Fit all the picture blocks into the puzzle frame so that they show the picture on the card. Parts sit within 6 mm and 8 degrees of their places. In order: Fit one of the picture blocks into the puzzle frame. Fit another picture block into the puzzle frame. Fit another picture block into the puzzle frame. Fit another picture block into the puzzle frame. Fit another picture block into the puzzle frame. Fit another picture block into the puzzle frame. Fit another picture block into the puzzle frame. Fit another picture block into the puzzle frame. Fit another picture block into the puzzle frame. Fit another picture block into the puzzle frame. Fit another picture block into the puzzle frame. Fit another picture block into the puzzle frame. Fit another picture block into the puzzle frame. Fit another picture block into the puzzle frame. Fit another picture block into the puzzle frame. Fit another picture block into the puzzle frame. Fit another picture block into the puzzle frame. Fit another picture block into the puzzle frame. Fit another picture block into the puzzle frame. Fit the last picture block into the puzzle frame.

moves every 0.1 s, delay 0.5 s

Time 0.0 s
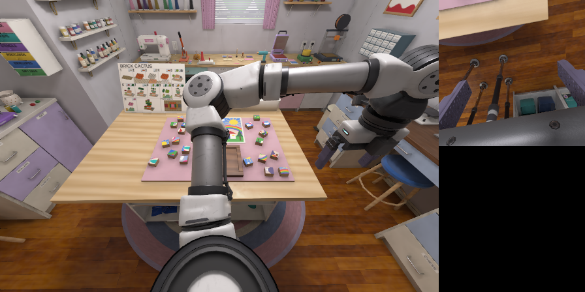C546 R579582309501600500600499506110e492544327

hold
B502498500
B507491500
B515482500
B523474500
B529467500
B533463500
B535460500
B535460500
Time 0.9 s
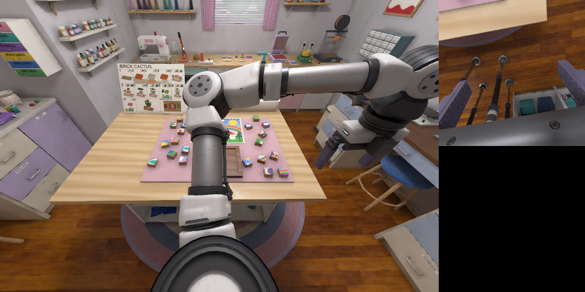C545 R579582310501600500600499506110e493544327

B532462500
B528467500
B523474500
B516482500
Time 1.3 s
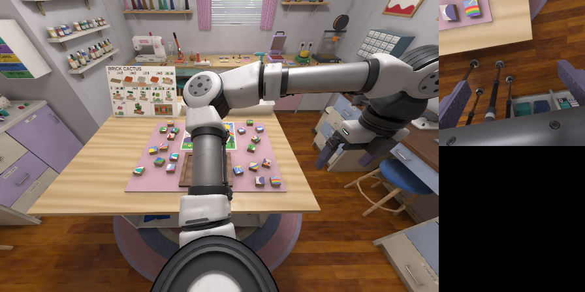C546 R579582309501600500600499506110e492544327

B508491500
hold
hold
hold
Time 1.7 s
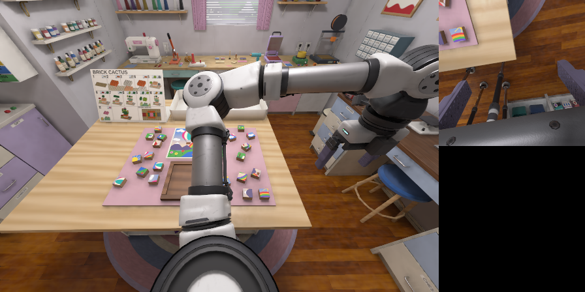C546 R579582309501600499600499506110e492544327

hold
hold
hold
R497501506500499500460
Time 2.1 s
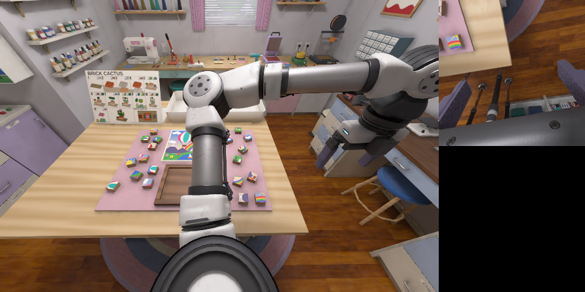C546 R579582309501600500600499506110e492544327

R494504514500499500460
R487509529500498500460
R482513541500496500500
R478519549500495500500
R477524552500495500460
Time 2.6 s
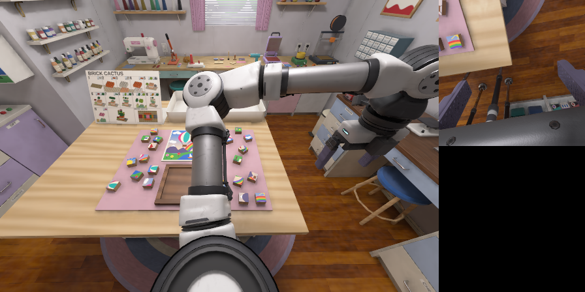C546 R579582309501600500600499506110e492545327

R476524554500495500463
R476522554501495500500
R476520554501495500500
R476520553501495500500
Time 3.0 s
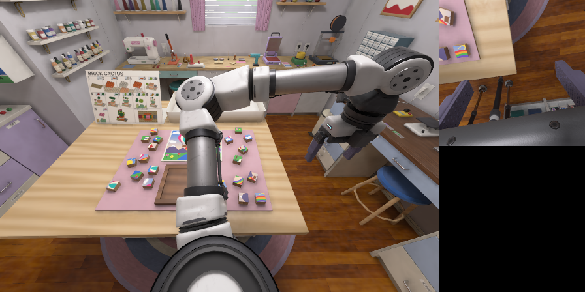C546 R573586322501600499599499510090e484550328

R476521554500495500500
R477521554500496500500
R477521554501495500500
R477520554501495500500
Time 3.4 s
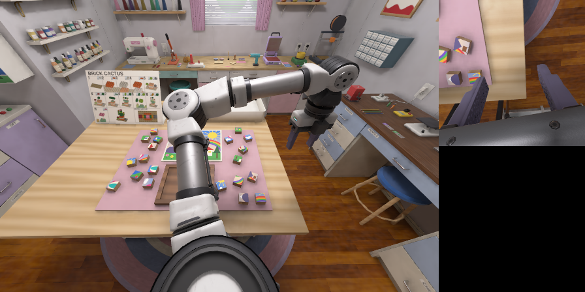C546 R562596346501600500598499518046e476557329

R476520554501495500500
R477520554501495500500
R478519552501495500500
R481518547501496500500
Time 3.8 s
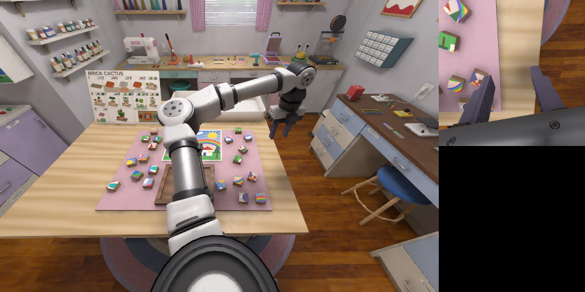C546 R554604366501600499597499523046e473562329

R485513535501497500500
R491510522
R497513511501499500500
R500522504
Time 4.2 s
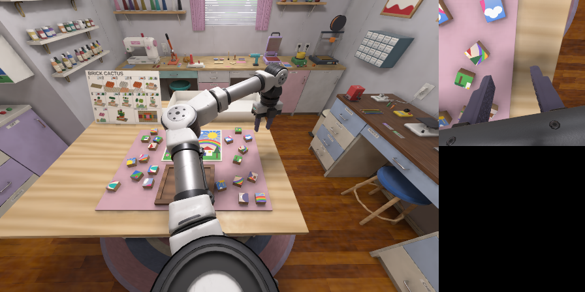C546 R543613390501600500595499531046e475567331

R501529500
R501531499
R500526500
R500518500
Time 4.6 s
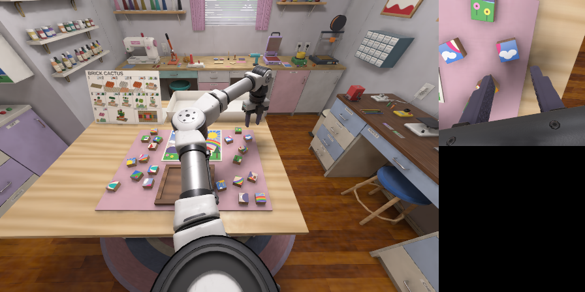C546 R538618400501600500594499534046e479570332

R500509500
hold
R500500500
hold
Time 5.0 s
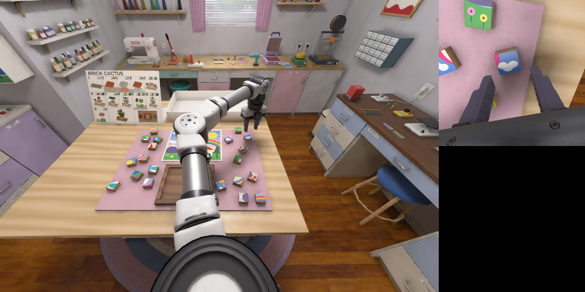C546 R539629400501600500594499534046e478575332

hold
R499501500
R497503500
R496507499
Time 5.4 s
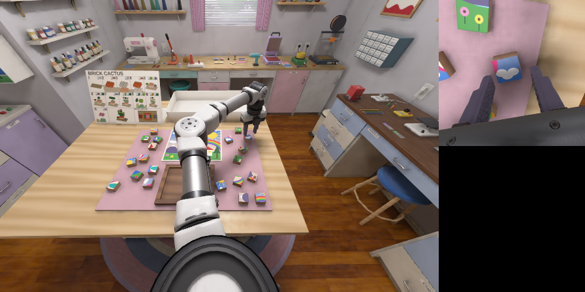C546 R539633400501600501594499534046e478577332

R497510499
R499513500
R500513500
R500511500500500501500
R500506500500500501484
R500503500
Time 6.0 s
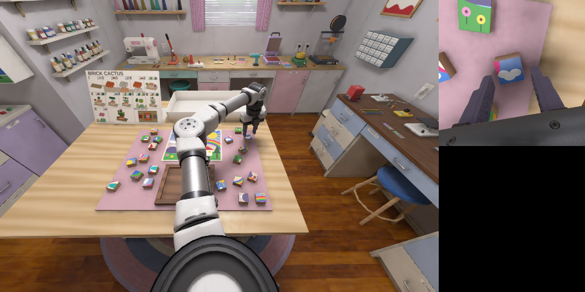C546 R537634400501600501594499534046e477578332

hold
R500501500
hold
hold
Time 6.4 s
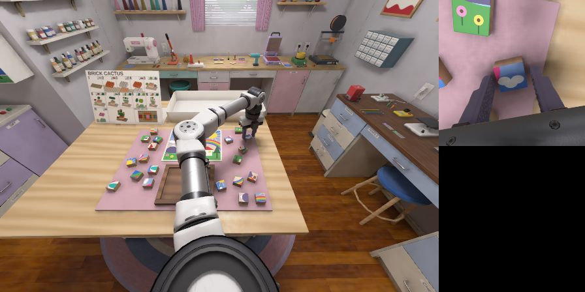C546 R537639400500600501594500534046e477580332

hold
R500500500500500500495
hold
hold
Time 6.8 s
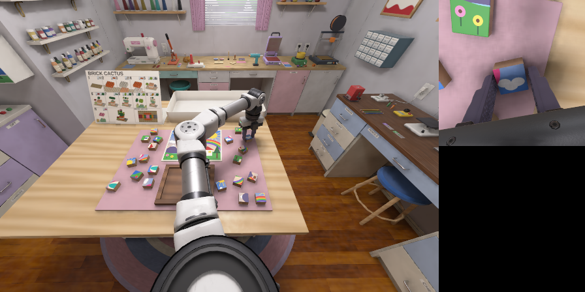C546 R537640400500600501594500534035e477580332

R499491499500499499500
R497482498500497499500
R492475495500493500500
R485475491500487501500
R472479484500476500500
R460484476500465499500
R451491470500457499500
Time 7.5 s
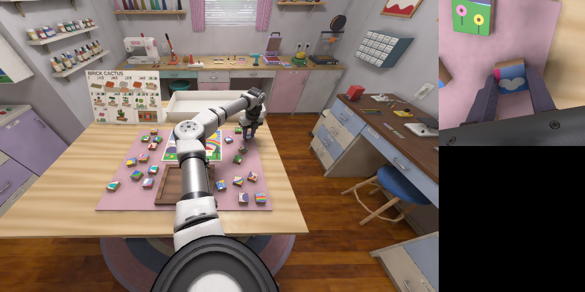C546 R537636400501600501593499536035e476578332

R448496468500454500500
R447499468499452500500e448499469
R446500468499452500500e451500466
R446501467499452499500e453500463
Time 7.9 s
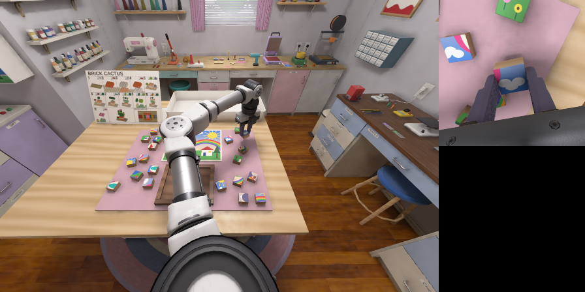C546 R527628394501600501578499563035e464573328

R447500467499452500500e456498460
R447500467499452500500
R447501468500453500500
R447500468500453500500
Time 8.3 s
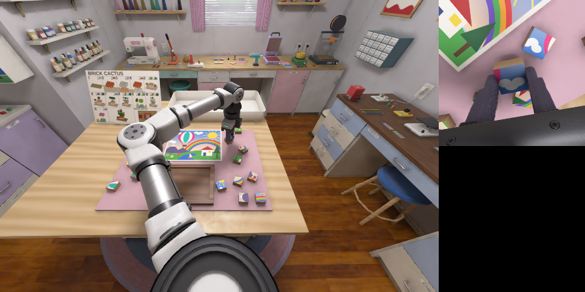C546 R506626381500600502524498597035e443572316

R447500468500452500500
R447501468499452500500
R448502468499453499500
R450504469499455499500
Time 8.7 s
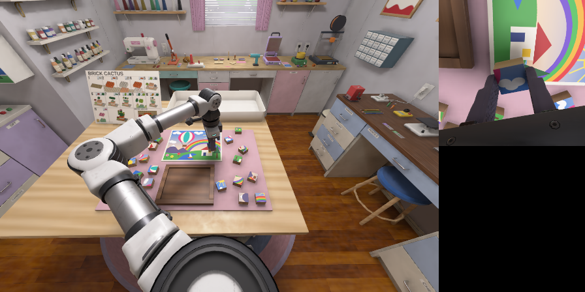C546 R484627368500600501459499591035e426571299

R454506472500459500500
R466507479499469500500
R478507487499480500500
R490505494500490500500
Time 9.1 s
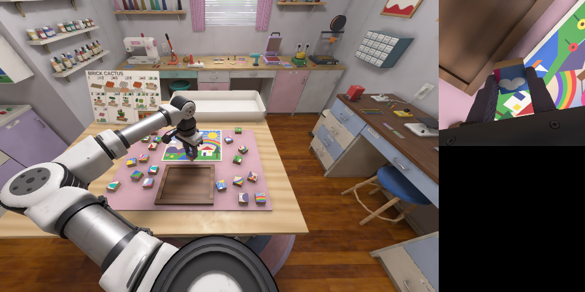C546 R463627355500600501412500547035e414570279

hold
R500500500500500501500
hold
hold
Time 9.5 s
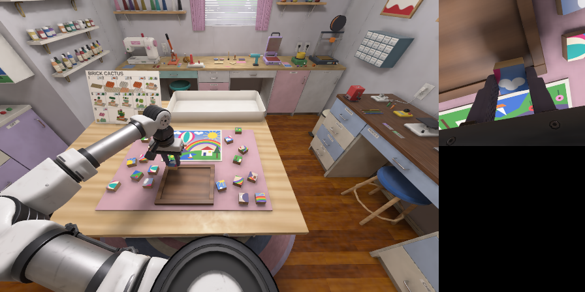C546 R448629346501600500400501503035e410570265

R502498500500502500500
R504495500500504500500
R507493501500508500500
R511493502500514499500
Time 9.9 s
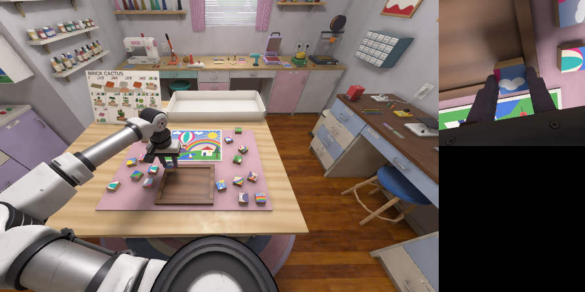C546 R447630346500600500400500500035e410570264

R521494503500526499500e503504513
R530496505500538500500
R537498506500546500500
R540499506500549500500
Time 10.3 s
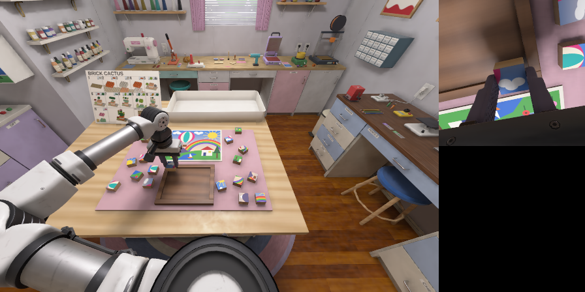C546 R449629346500600500400500506035e410569264

R541500505500550500500
R540501506500550500500
R538504506500548500500
R536506505500544500500
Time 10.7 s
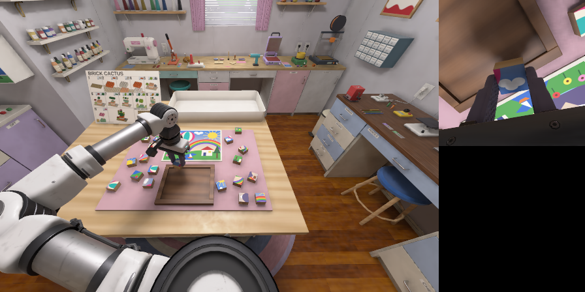C546 R460627348500600500414500551035e412570271

R527508503500533500500
R517507502500522499500
R507505502500510499500
R502502501
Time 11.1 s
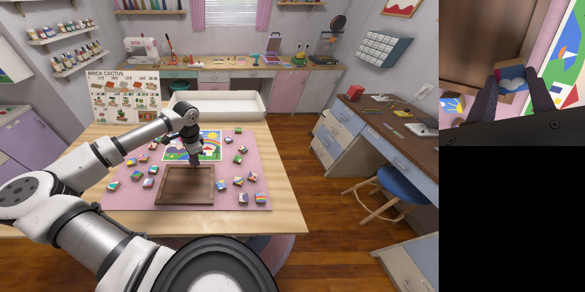C546 R476627350500600500466500594035e416571283

R500500500500500500500
hold
hold
hold
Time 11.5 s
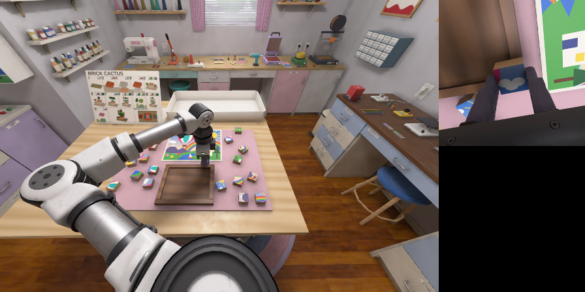C546 R484630351501600500500500600035e419573288

R498498500500498501500
R497495500500496501500
R493493499500492500500
R488493499500486500500
R478495497500474500500e492498484
R470496496500462500500e489500478
R463498494500454500500e487500472
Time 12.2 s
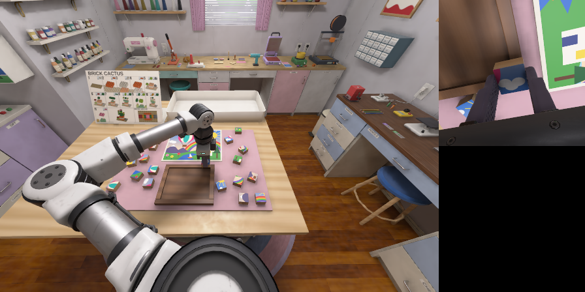C546 R484630351500600500499500600035e419573288

R460499494500451500500e489496472
R459501494500450500500
R459501495501450500500
R461504495501452501500
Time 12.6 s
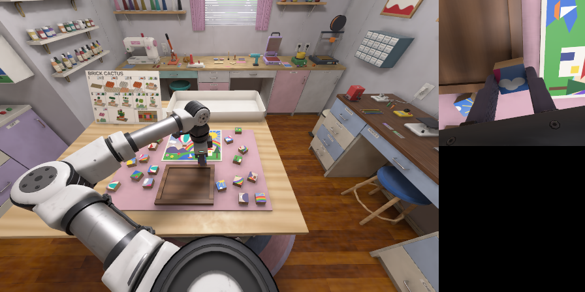C546 R477627350500600500472500596035e416572282

R464506495500456501500
R473508496500467500500
R483507498500478500500
R493505499500490500500
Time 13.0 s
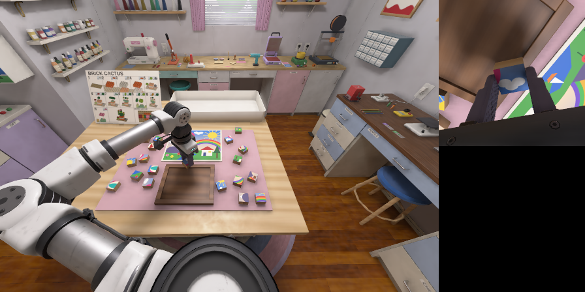C546 R461627348500600500418500557035e411570271

hold
R500500500500500500500
hold
hold
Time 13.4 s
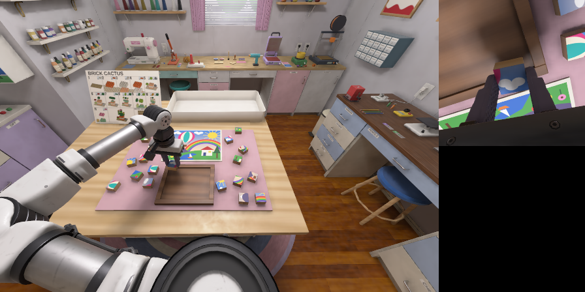C546 R448629346500600501400500506035e410570264

R500505500
R500510500
R500514500
R500514500
R499512501
R499509502
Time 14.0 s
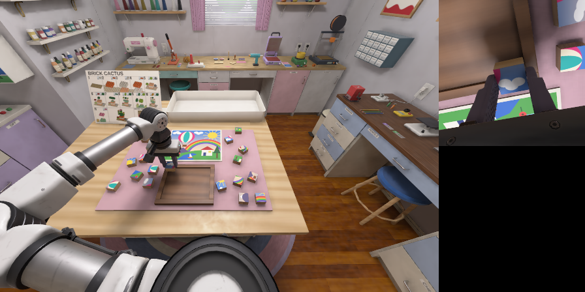C546 R447631346500600501400500500035e410570264

R499505502
R499503500500500500511
hold
hold
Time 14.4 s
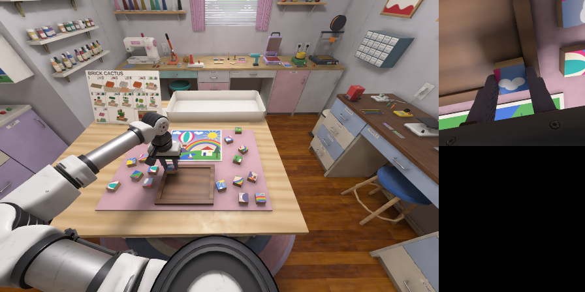C546 R447636346500600500400500501035e409573264

hold
hold
hold
R499493500
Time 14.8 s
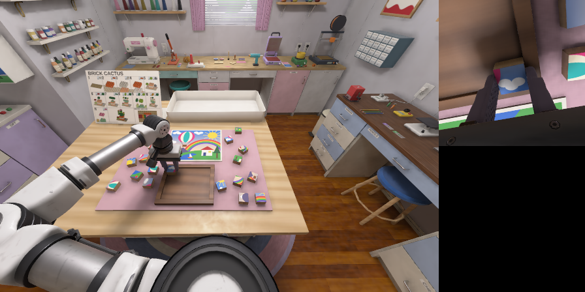C546 R447637347500600500400500501035e409574264

R497486501
R490483501500501500500
R482486501500502500500
R464492502500503500500
R451497504500505500500
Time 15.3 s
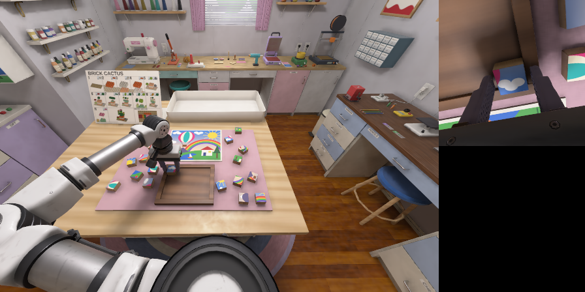C546 R447637346500600500400500501046e409573264

R455502503500504500500e497509489
R470505502500503500500e498507493
R486505501e499503496
Re500500500
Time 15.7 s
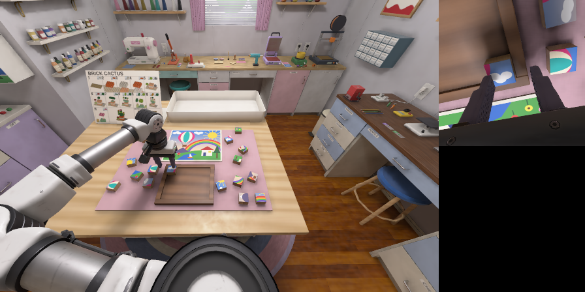C546 R439631347500600501400500503046e409571262

hold
hold
hold
R501505500
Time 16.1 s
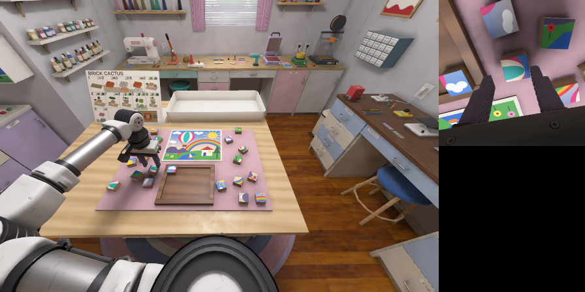C546 R425633348500600501400500508046e408573259

R500511500
R500515500
R500514500
R500510500
R500506500500500500484
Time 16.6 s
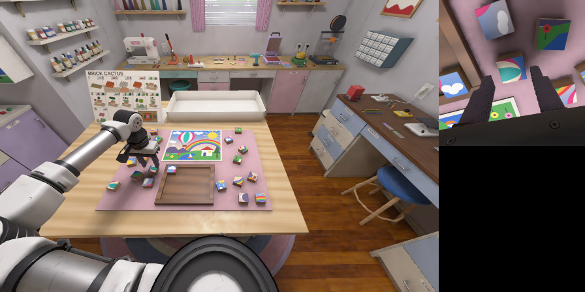C546 R425634348500600501400500507046e408573259

R500504500
hold
hold
hold
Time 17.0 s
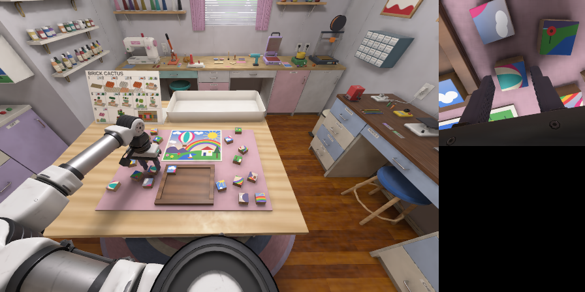C546 R425639348500600500400500507046e408576259

hold
hold
R500500500500500500495
hold
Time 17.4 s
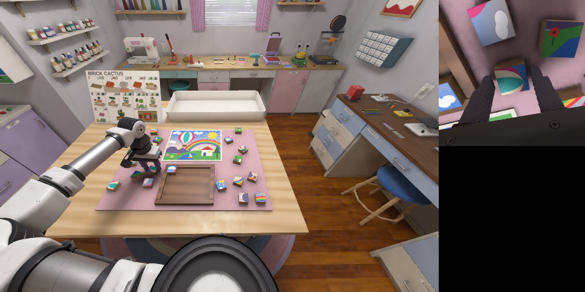C546 R425640348500600500400500507035e408576259

hold
R501491500500502500500
R503482500500505500500
R506475500500509500500
R510475499500514500500
R518478499500525500500
R526485499500535500500
R532491498500543500500
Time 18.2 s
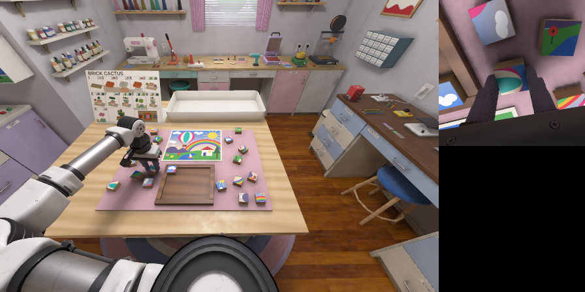C546 R426636348500600501401500510035e408575259

R534496498500546500500
R535499498500548500500
R534502498500548500500e502508512
R533504498500546500500
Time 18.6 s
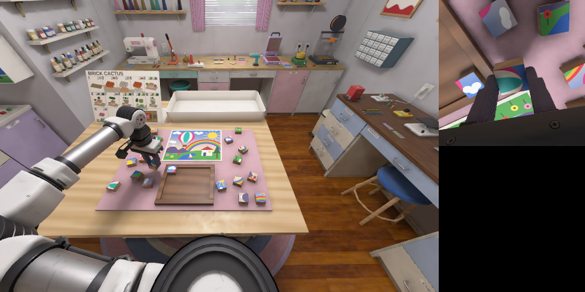C546 R433628348500600501409499541035e409571260

R530506498500542500500
R522507498499531500500
R515507499499520500500
R507505500500510499500
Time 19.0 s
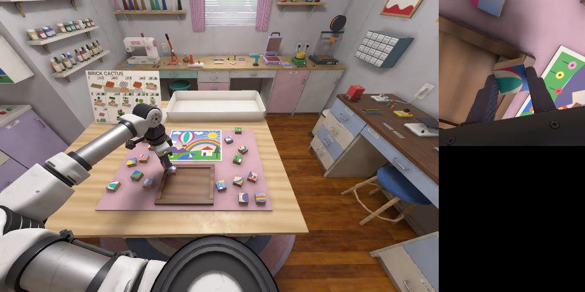C546 R446627347500600501453499588035e409571264

hold
R500500500500500500500
R500500500
hold
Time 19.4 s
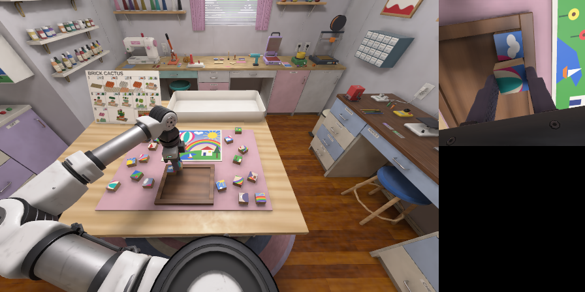C546 R456629346500600501497499600035e410574268

R499503500
R500508500
R500513500
R500514500
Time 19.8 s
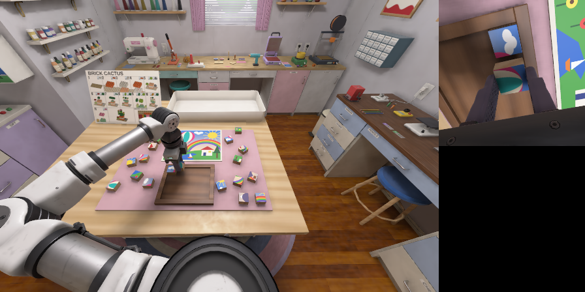C546 R457630346500600501500499600035e410574268

R499512500
R499510501
R499507502
R499504502
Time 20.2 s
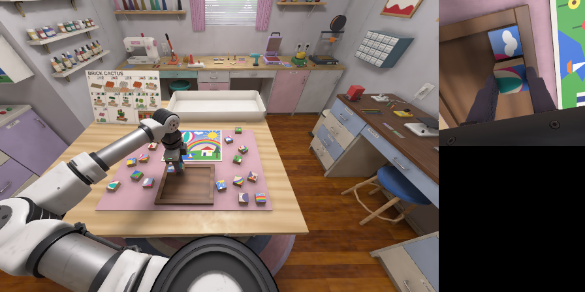C546 R457633346500600501500499600035e410575268

R499502501500500500511
hold
hold
R500500500
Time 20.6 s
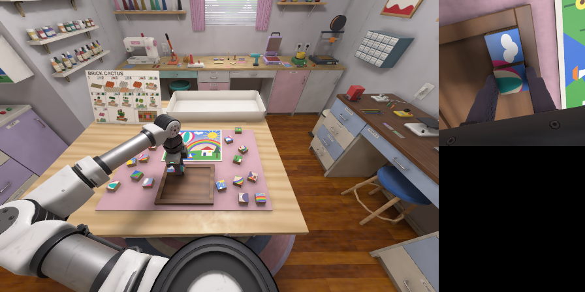C546 R456637346500600501500499600035e410578268

hold
hold
hold
hold
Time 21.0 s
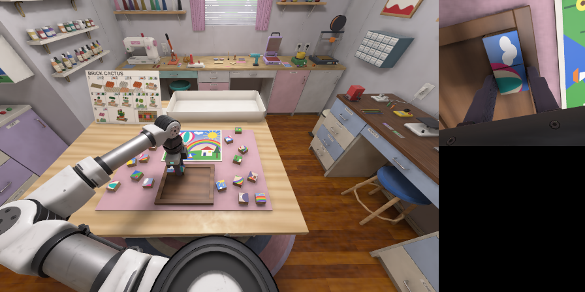C546 R456637347500600501500499600046e410578268

R499492500
R497485501
R491482502500499500500
R482484504500497500500
R466489507500495500500
R450493511500493500500
